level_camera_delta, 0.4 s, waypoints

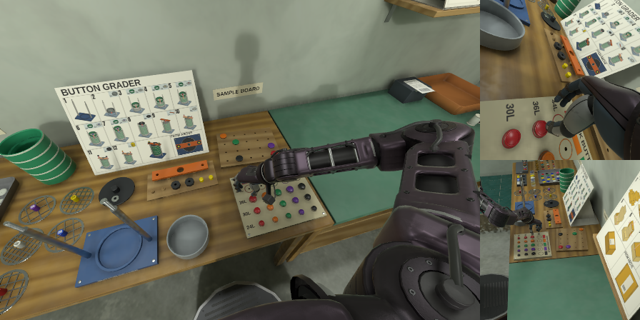R 20 541 311, 0 100 0, -87 0 49, 35, tips 13 16 104, 20 63 105, 6 63 105, -9 34 55, -18 33 50. Base. Head -20 51. Camera 582, 0 78 63, 100 0 0

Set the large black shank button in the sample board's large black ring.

R482493621500549500501t500499500i500501500m500500500r500500500l500500500 E501500
